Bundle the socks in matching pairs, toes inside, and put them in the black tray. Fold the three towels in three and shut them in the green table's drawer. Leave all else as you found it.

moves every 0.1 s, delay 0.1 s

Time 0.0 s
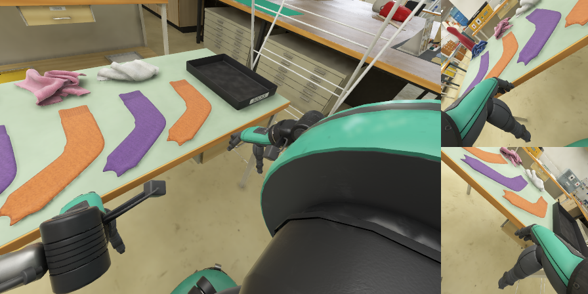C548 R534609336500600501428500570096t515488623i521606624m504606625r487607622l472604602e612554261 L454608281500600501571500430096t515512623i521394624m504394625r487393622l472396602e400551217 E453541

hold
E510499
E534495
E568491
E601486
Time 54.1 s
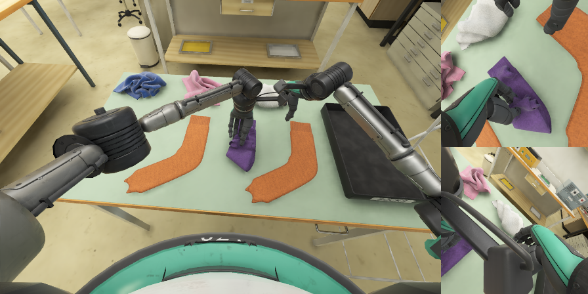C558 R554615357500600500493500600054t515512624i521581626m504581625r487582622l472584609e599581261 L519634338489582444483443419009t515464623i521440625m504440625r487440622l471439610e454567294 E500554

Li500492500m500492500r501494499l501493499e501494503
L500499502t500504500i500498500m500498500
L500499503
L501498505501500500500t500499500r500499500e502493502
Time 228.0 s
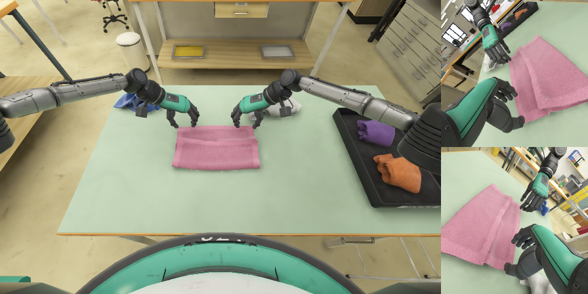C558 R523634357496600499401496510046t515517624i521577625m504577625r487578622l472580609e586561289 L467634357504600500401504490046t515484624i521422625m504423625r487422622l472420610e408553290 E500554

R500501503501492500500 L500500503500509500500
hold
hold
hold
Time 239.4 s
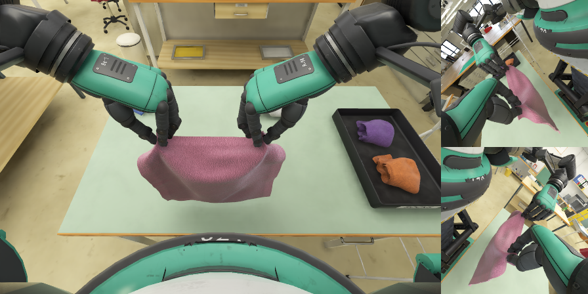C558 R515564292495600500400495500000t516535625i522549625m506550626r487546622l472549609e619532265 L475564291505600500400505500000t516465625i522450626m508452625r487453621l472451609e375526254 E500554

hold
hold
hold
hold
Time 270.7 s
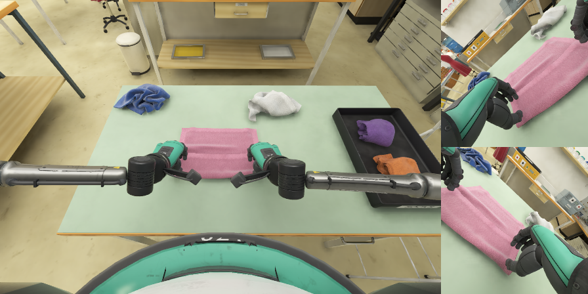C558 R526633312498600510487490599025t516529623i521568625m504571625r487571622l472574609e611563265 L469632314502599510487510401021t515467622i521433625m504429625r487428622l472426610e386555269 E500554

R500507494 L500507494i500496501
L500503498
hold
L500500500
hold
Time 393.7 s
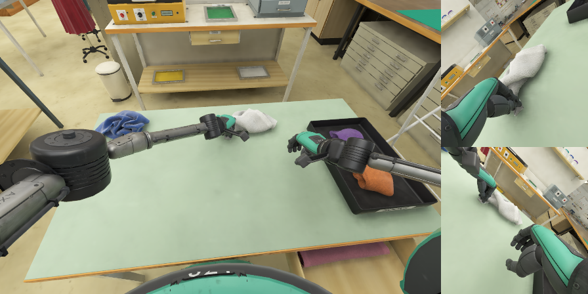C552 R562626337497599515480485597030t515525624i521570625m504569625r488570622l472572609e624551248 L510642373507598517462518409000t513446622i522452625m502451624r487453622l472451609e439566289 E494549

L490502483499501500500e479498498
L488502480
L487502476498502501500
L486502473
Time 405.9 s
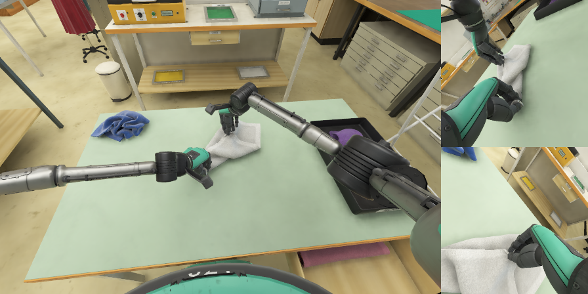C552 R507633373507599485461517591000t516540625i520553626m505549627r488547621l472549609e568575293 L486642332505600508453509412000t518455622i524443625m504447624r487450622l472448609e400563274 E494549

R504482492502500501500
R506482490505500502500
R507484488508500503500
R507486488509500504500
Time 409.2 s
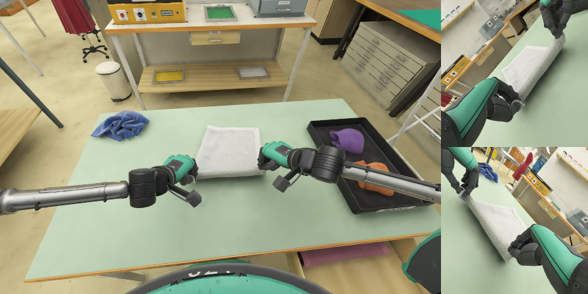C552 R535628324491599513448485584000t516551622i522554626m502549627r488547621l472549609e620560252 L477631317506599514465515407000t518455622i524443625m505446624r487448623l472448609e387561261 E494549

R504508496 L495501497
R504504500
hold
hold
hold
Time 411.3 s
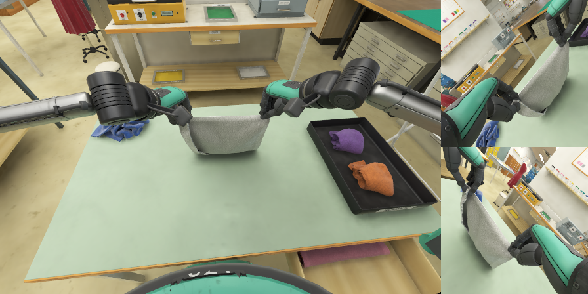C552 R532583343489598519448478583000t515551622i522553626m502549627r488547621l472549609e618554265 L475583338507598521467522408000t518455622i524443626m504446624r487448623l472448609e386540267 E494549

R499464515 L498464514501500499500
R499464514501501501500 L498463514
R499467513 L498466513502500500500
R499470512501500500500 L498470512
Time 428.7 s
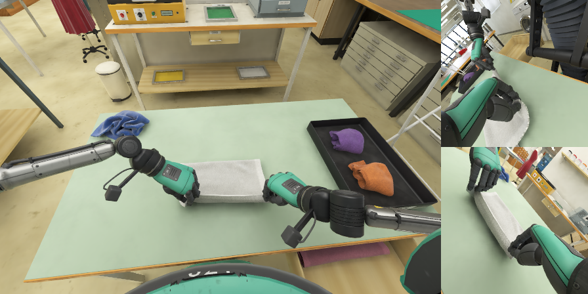C552 R536630298495599512448487584000t515551622i522553626m502549627r488547621l472549609e625549246 L476632299508600498404508527000t519455622i524442626m504448624r487450622l472449609e387560261 E494549

R502516484504500500500 L502513487e499501498
R502513487503500500500 L501510489
R501510490502500500500 L500508492
R500505494 L500505495
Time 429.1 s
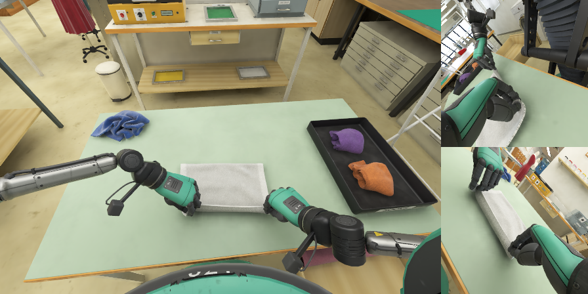C552 R536635292495599516448484584000t515551622i522553626m502549627r488547621l472549609e625551244 L476636294508600498404508527000t519455622i524442626m504448624r487450622l472449609e386561260 E494549

R500502497
hold
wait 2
Rt505530481i497477489m503487492 L500499499m500507496
R500500500499500500500t503518490i498487494m502495495r499506501l499505501 L499499498t500480489i496515493m500501498r500495500l499495501
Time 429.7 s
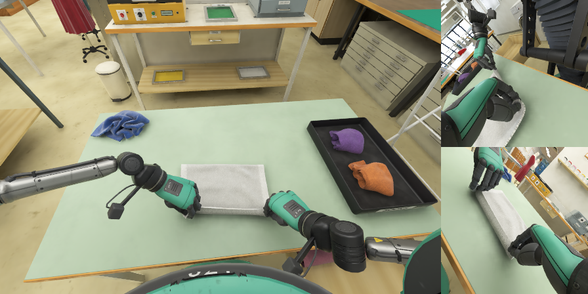C552 R536636291495599516448483584000t515551622i522553626m502549627r488547621l472549609e625552244 L476637294508600498404508527000t519455622i524442626m504448624r487450622l472449609e386561259 E494549

Rt501493500i500503499m501510498r499511501l498515501 L498499498t497503499i497499498m500490501r500485501l499487501
R501499501498500499500t500474503i499515499m500519499r500521501l499522500 L498499498t496521502i498488499m500486501r500482500l500480500
Rt499469503i499515499m501517499r501516500l501516499 L499499498t497524503i499487500m500484502
R500499500499500499500t498471503i499512500m502517500r501509499l501508499 L500499498t498521502m500488501r500491499l501491499
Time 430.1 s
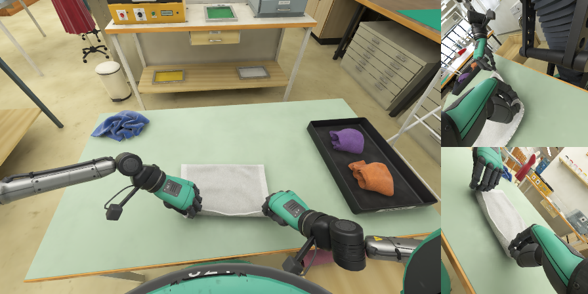C552 R537636292496599514448486584009t516538623i522562626m503562625r487563622l471567610e625551245 L476636293508600498404508527014t516465623i521436625m504437624r487435622l472433610e386561259 E494549

R500500500499500499500t499490500i499505500m501506500r500505499l501504499 L499499498t500508501m500494501l501496500
R500500500498500499500t500499500l501503500 L499498498t500501500i500499500m500498500
R501498502498500499500 L498491499499497499500i500501500l500499500
R500495503498500499500t500502500m500499500 L497484500499494498500
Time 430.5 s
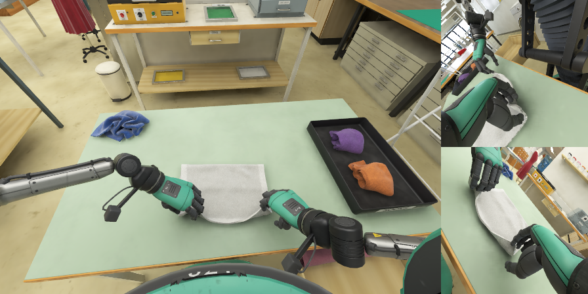C552 R537636292497599512447488584035t515521624i521571626m504572625r488570621l472573609e625551245 L475636292508600498404508527034t515478624i521428625m504429625r487429621l473426610e385560258 E494549

R500494504497501498500 L497483502500491497500
R500493505496501498500m500499500 L498486503500488496500
R500493508496501498500 L498490506500486496500
R500493509495502497500i500501500 L498493509500485496500
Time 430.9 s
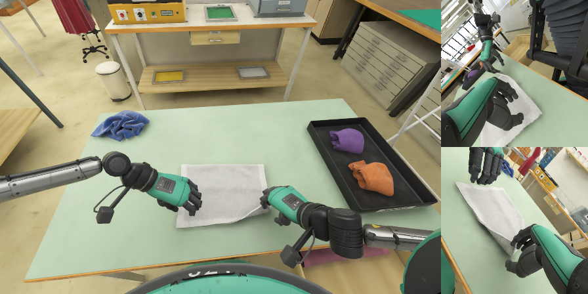C552 R537633293499600508448493585033t515523624i521570625m504571625r488571621l473573609e625551246 L474629294513599499402513512033t515477624i521429625m504429625r487429621l472427609e381557252 E494549

R499493510495502497500 L499496512501485496500
R499493510495501498500 L500496515501484496500
R499495511496502498500 L500496517501484496500
R499496512497503499500 L500497519501485496500
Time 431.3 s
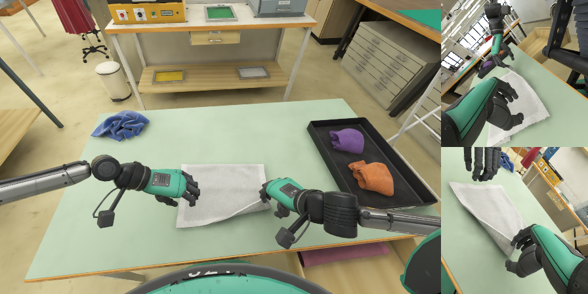C552 R537631297503600501450501587033t515523624i521571625m504571625r488571621l473573609e624554249 L474627299518598503402519490033t515477624i521429625m504429625r487429621l472427609e379556249 E494549

R498496514498505500500 L500498519501485496500
R498496516499505501500 L500498520501484496500
R497497517500505501500 L500499520501484496500
R497498517500505500500 L500500519501484496500e500499502
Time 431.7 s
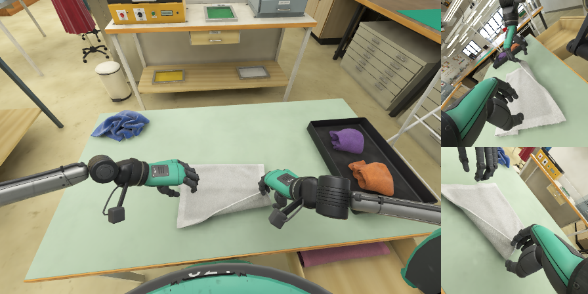C552 R536629303503600498456503590033t515523624i521571625m504571625r488571621l473573609e622557251 L475626308523597509408524469033t515477624i521429625m504429625r487429621l472427609e379557249 E494549

R497498516500505500500 L500500517501484497500
R497498516500505500500e494508509 L501499517501485498500
R497498517500505501500 L502500515499485500500
R498499517500505501500 L502501515497485502500
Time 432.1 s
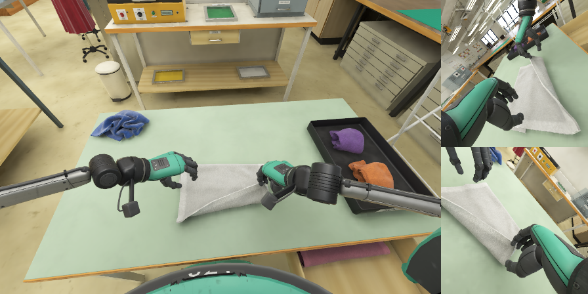C552 R535629310502600497462503593033t515523624i521571625m504571625r488571621l473573609e619562254 L475626315524596514418528450033t515477624i521429625m504429625r487429621l472427609e380559250 E494549

R498500517500505501500 L501502515496484503500
R497499517500505500500 L501501516496484503500
R497500517500505500500 L501503515496484504500
R497500517500504500500 L502503515496484504500
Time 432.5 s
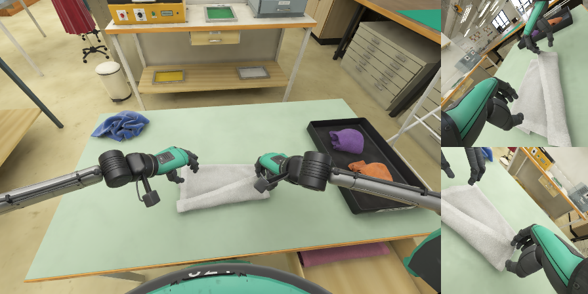C552 R533629317501600497469503595033t515523624i521571625m504571625r488571621l473573609e616566257 L475627321517598513430522431033t515477624i521429625m504429625r487429621l472427609e384566251 E494549

R498501517500504500500 L502504515497484503500
R497502516500504500500 L502504514497485503500
R497502516500504500500m500499499 L502505513496485504500
R498503516500504500500 L501504514496485504500
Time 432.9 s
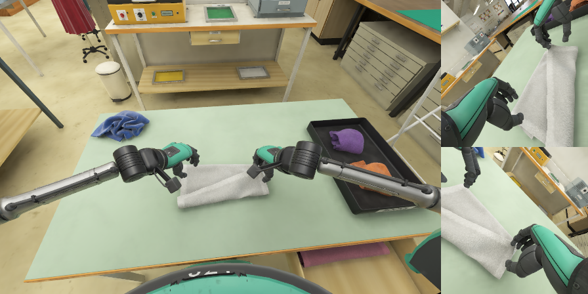C552 R532629324501600496475504597033t515523624i521571625m504571625r488571621l473573609e612570261 L476629327510599511447514417033t515477624i521429625m504429625r487429621l472427609e390572254 E494549

R498504517500504500500 L501505513496485504500
R498504517500505500500m500499500 L501506512496485504500
R498505516500505499500 L501506511495485503500
R498506515499505499500 L500506511495486503500
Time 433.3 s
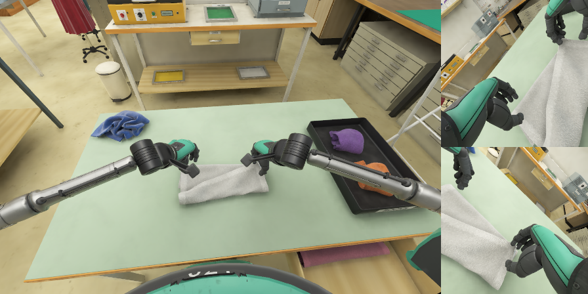C552 R532631331501600495481505598033t515523624i521571625m504570625r488571621l473573609e608574264 L476632333503600505466506406033t515477624i521429625m504429625r487429621l472427609e397577259 E494549

R498507513499504500500 L500506511494487503500
R499508511500503500500 L500507509494489502500
R499508508500502500500m500500501 L500506507494491501500
R499506505500502500500 L500505504496493501500e508500509
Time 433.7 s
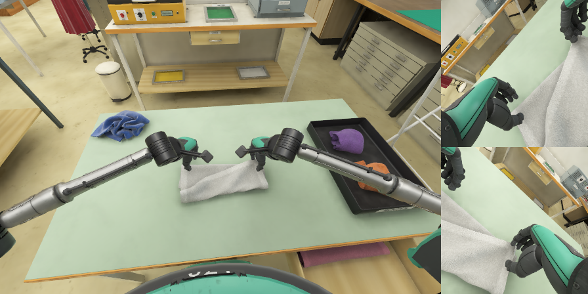C552 R531634336501600494486506599033t515523624i521571625m504570625r488571621l473573609e604577266 L476635336500600497483497401033t515477624i521429625m504429625r487429621l472427609e403580263 E494549

R500503503 L500502502498496501500
Rm501500500 L499501501
R500500500
hold
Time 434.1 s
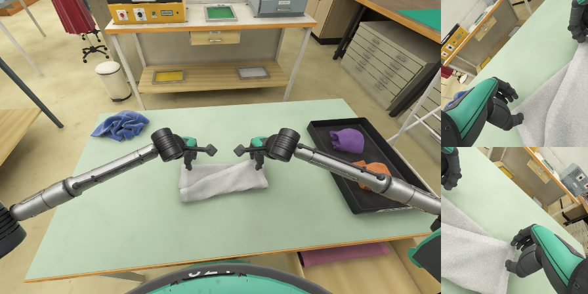C552 R531636337501600494488506599033t515523624i521571625m504571626r488571621l473573609e604577266 L475636337499600494488494401033t515477624i521429625m504429625r487429621l472427609e404579265 E494549

R500499499m500501499
R500493494
R501486489500499500500
R503481482
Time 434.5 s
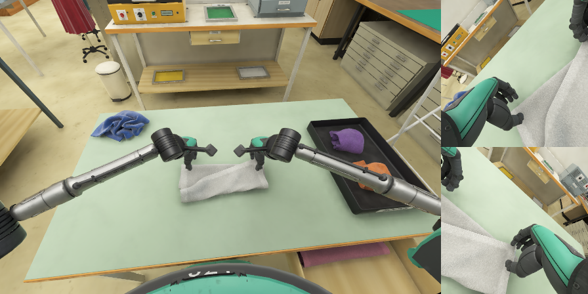C552 R531633335501600494487506599034t515523624i521571625m504571625r488571621l473573609e605576266 L475636337499600494488494401033t515477624i521429625m504429625r487429621l472427609e404579264 E494549

R504480475500498500500
R505483467500496500500
R505487462499495500500m499499500e521479486
R506493459499494500500
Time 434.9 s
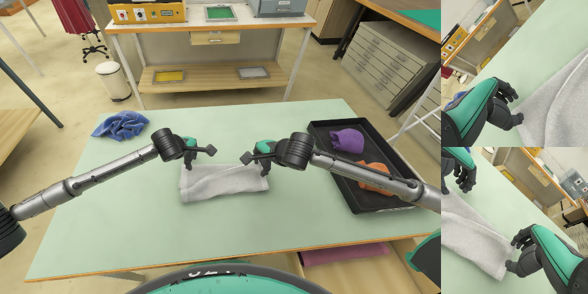C552 R533626323501600495482505598034t515523624i521571625m504571625r488571621l473573609e613570260 L475636337499600494488494401033t515477624i521429625m504429625r487429621l472427609e404579265 E494549

R506498458499494500500i500499499
R505504461499494500500i500499500
R505507466500494500500
R504510473500495500500
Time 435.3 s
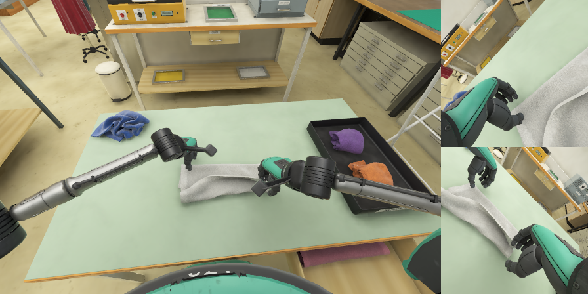C552 R535627307501600495474505596033t515523624i521571625m503571625r488571621l473573609e619562253 L475636337499600494488494401033t515477624i521429625m504429625r487429621l472427609e404579265 E494549

R503509479499496500500
R501506489
R501502496
hold
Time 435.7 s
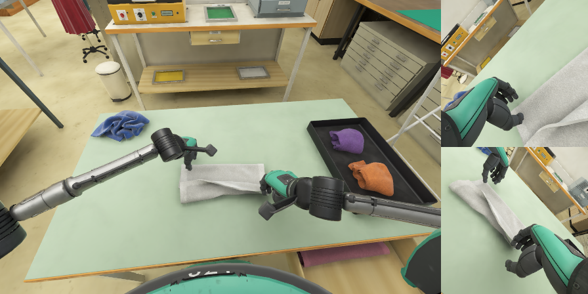C552 R536629301502600494470506595033t515523624i521571625m503571625r488571621l473573609e621560251 L475636337499600494488494401033t515477624i521429625m504429625r487429621l472427609e404579265 E494549

hold
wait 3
Ri500511500
Ri500517501
hold
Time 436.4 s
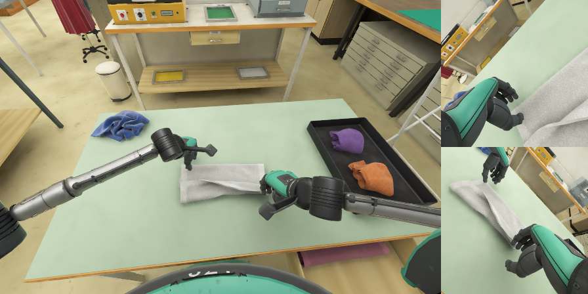C552 R536629301502600494471506595038t515523624i521580626m503571625r488571621l473573609e621560251 L475636337499600494488494401033t515477624i521429625m504429625r487429621l472427609e404579265 E494549

Ri499509500
Ri499507500
hold
Ri500504500
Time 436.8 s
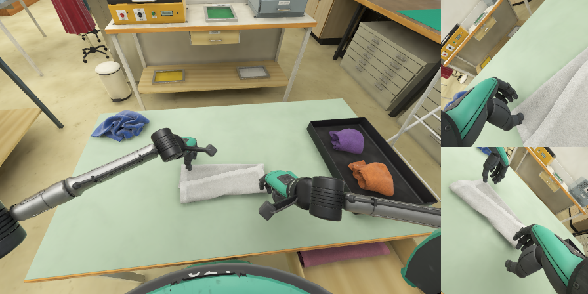C552 R536629301502600494471506595044t515523624i520592626m503571625r488571621l473573609e621560251 L475636337499600494488494401033t515477624i521429625m504429625r487429621l472427609e404579265 E494549

Ri501504500
Ri501504500
Ri500504499
Ri500505499
hold
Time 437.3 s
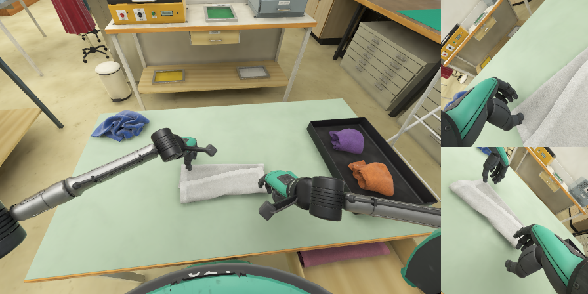C552 R536629301502600494471506595047t515523624i521598626m503571625r488571621l473573609e621560251 L475636337499600494488494401033t515477624i521429625m504429625r487429621l472427609e404579265 E494549

R499500501501500500500i500498499
R498499509502501500500i500490500
R497499518503502501500i500488500
R496498527505503501500i500488500
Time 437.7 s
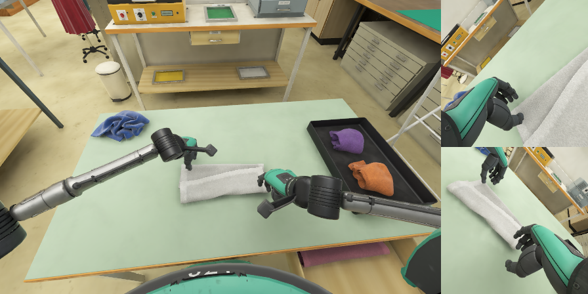C552 R535629305501600496472504596043t515523624i521591625m503571625r488571621l473573609e620562252 L475636337499600494488494401033t515477624i521429625m504429625r487429621l472427609e404579265 E494549

R495498533506504502500i500488500
R494499538508505502500i500488500
R494499541510506502500i500488500
R495500538513505503500t500504499i500499500m501499500
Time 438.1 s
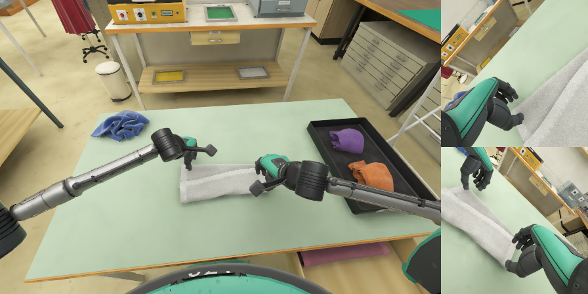C552 R533629320499600507478493597036t515523624i521576625m503571625r488571621l473573609e615569255 L475636337499600494488494401033t515477624i521429625m504429625r487429621l472427609e404579265 E494549

R496501532515505503500t501514497i500498499m501497499e491513503
R497504526515505503500t500499500i500499500m500501500
R498506522515504503500t500504499i500493499m500499500
R499509518515503502500t500492502i500496501m500502501
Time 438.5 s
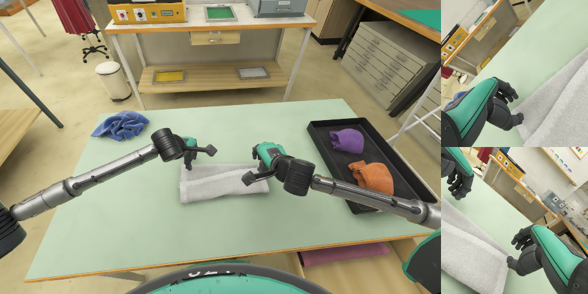C552 R532630333496596527486473595029t515528623i521573625m504570625r488571621l473573609e612575256 L475636337499600494488494401033t515477624i521429625m504429625r487429621l472427609e404579265 E494549

R498511515514503502500t500495501i500498500
R498515512511502502500
R499517509508501501500
R500514504
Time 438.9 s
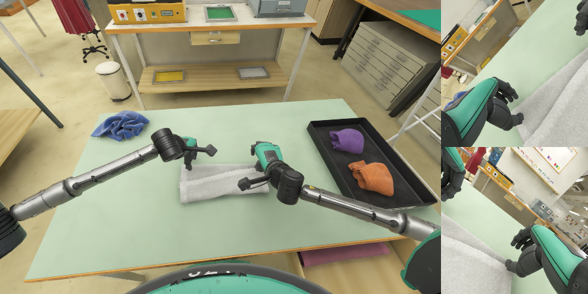C552 R531636339495591542489458590033t515523624i521571625m504571625r488571621l473573609e608581253 L475636337499600494488494401033t515477624i521429625m504429625r487429621l472427609e404579265 E494549

R500510500
R500506498
R500504497
R500502495
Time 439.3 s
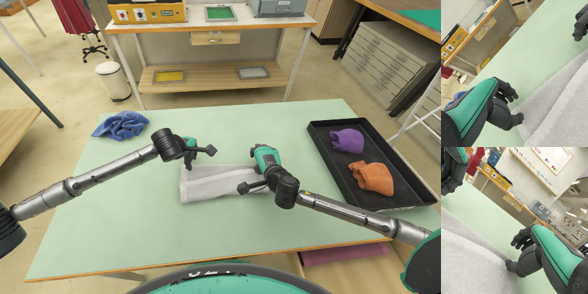C552 R531639339495590543489457589032t515524624i521571625m504571625r488571621l473573609e607582252 L475636337499600494488494401033t515477624i521429625m504429625r487429621l472427609e404580265 E494549

R500501493
R501501490
R501501488t500497501
R501500486
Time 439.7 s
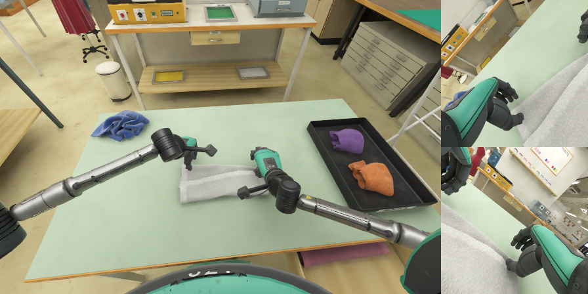C552 R531639335495590543489457589031t515525624i521571625m504571625r488571621l473573609e608582251 L475636337499600494488494401033t515477624i521429625m504429625r487429621l472427609e404579265 E494549

R501500486t500496501
R501501485t500496500
R500501486t500495500
R501501487
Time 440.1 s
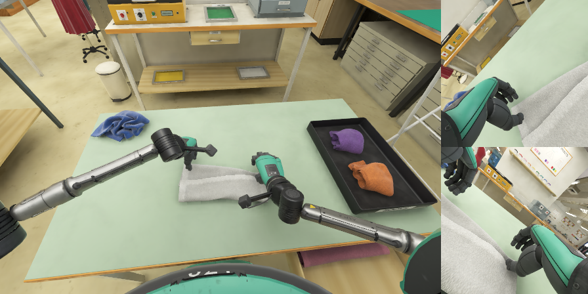C552 R531639329495590543489457589032t515524624i521571625m504571625r488571621l473573609e609581248 L475636337499600494488494401033t515477624i521429625m504429625r487429621l472427609e404579265 E494549

R501501489t500495501
R501501492e503497500
R500500495
R500494498497500500500t500495501
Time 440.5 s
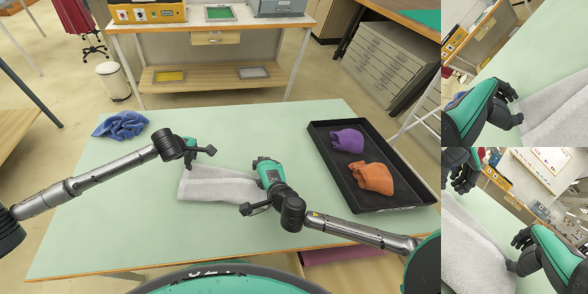C552 R532639326495590543489456589032t515523624i521571625m504571625r488571621l473573609e610580247 L475635337499600494488494401033t515477624i521429625m504429625r487429621l472427609e404579265 E494549

R500489500494500499500
R500487504491500499500
R500488507488500499500t499500500
R500491511486500498500t500503499
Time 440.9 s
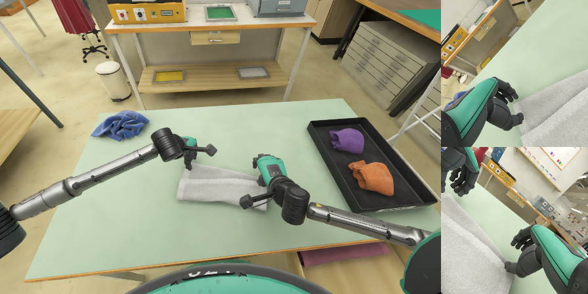C552 R532635326496595532489468594036t515519625i521571625m504571625r488571621l473573609e612577251 L475635337499600494488494401033t515477624i521429625m504429625r487429621l472427609e404579265 E494549

R499493514485500498500
R498496517485500498500
R498498517485500498500
R499502516486500498500
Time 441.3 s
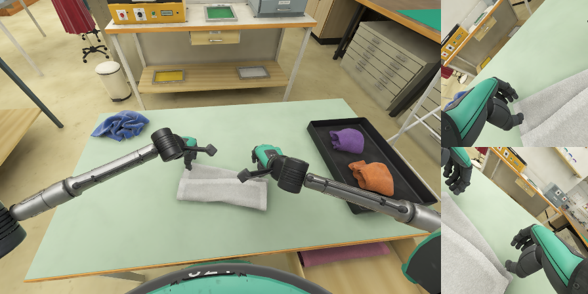C552 R531633332499599511488489599033t515523624i521571625m504571625r488571621l473573609e608577259 L475635337499600494488494401033t515477624i521429625m504429625r487429621l472427609e404579265 E494549

R499504514487500498500
R499505513489500499500
R499504511492500499500
hold
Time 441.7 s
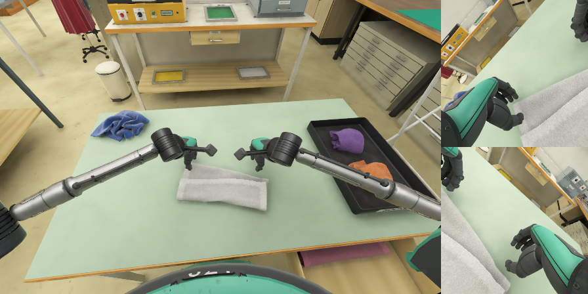C552 R531635337501600495488505599033t515523624i521571625m504571625r488571621l473573609e604578265 L475635337499600494488494401033t515477624i521429625m504429625r487429621l472427609e404579265 E494549

R499501502499500500500
R500500500
hold
hold
hold
